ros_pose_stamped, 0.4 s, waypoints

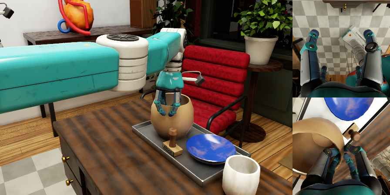R 545 -545 115, -11 3 -99, -64 76 9, 10, tips 0 -8 125, 13 0 123, 0 15 123, -6 0 122. L 416 -51 300, 0 0 -100, 0 -100 0, 126, tips 0 73 123, 73 0 123, 0 -73 123, -73 0 123. Camera -135 -610 443, 91 18 -38, 19 -98 -1
right_pose: {position: {x: 0.5451, y: -0.5450, z: 0.1152}, orientation: {x: 0.342, y: -0.938, z: -0.031, w: 0.048}}
right_gripper: {position: 0.0105}
right_thumb: {thumb_x: 0.0000, thumb_y: -0.0084, thumb_z: 0.1247}
right_index: {index_x: 0.0131, index_y: 0.0000, index_z: 0.1231}
right_middle: {middle_x: 0.0000, middle_y: 0.0154, middle_z: 0.1227}
right_ring: {ring_x: -0.0058, ring_y: 0.0000, ring_z: 0.1225}
left_pose: {position: {x: 0.4159, y: -0.0514, z: 0.3003}, orientation: {x: 1.000, y: 0.000, z: -0.001, w: 0.000}}
left_gripper: {position: 0.1261}
left_thumb: {thumb_x: 0.0000, thumb_y: 0.0727, thumb_z: 0.1231}
left_index: {index_x: 0.0728, index_y: 0.0000, index_z: 0.1231}
left_middle: {middle_x: 0.0000, middle_y: -0.0728, middle_z: 0.1231}
left_ring: {ring_x: -0.0728, ring_y: 0.0000, ring_z: 0.1231}

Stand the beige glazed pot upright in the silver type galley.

right_pose: {position: {x: 0.5450, y: -0.5450, z: 0.1119}, orientation: {x: 0.342, y: -0.938, z: -0.032, w: 0.050}}
right_gripper: {position: 0.0383}
right_thumb: {thumb_x: 0.0000, thumb_y: -0.0236, thumb_z: 0.1231}
right_index: {index_x: 0.0293, index_y: 0.0000, index_z: 0.1226}
right_middle: {middle_x: 0.0000, middle_y: 0.0310, middle_z: 0.1227}
right_ring: {ring_x: -0.0242, ring_y: 0.0000, ring_z: 0.1223}
left_pose: {position: {x: 0.4162, y: -0.0516, z: 0.3004}, orientation: {x: 1.000, y: 0.000, z: 0.000, w: 0.000}}
